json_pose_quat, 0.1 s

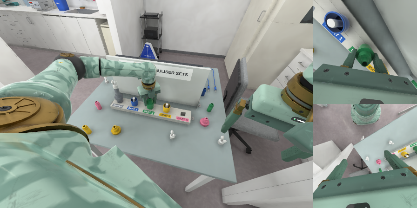R 343 -48 330, 0 0 -100, -12 99 0, 110. L 459 370 72, 0 -1 -100, 89 -46 0, 48. Base. Head 39 48. Camera 119 49 576, 52 42 -74, 63 -78 0
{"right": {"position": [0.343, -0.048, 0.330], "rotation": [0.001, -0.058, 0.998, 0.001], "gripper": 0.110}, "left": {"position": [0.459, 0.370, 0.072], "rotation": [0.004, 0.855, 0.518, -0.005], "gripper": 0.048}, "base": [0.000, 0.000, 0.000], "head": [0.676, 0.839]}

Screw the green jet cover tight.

{"right": {"position": [0.344, -0.048, 0.330]}, "left": {"rotation": [0.003, 0.901, 0.434, -0.001], "gripper": 0.061}}
